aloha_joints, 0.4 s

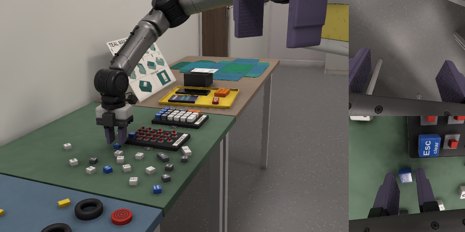R joints 73 62 -109 91 79 -56 -19, 469 -429 790, 0 0 -100, -79 61 0, 26. L joints 102 51 -85 125 105 -97 76, 402 200 1155, 0 0 -100, 0 -100 0, 94. Torso joints 362. Camera 677 563 1207, -35 -88 -33, -92 38 -4
[1.785, 0.885, -1.480, 2.189, 1.832, -1.699, 1.327, 1.00, 1.268, 1.083, -1.904, 1.589, 1.386, -0.978, -0.325, 0.28, 0.362]

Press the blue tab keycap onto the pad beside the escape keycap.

[1.785, 0.886, -1.480, 2.189, 1.832, -1.699, 1.327, 1.00, 1.251, 1.075, -1.905, 1.572, 1.383, -0.962, -0.321, 0.12, 0.362]
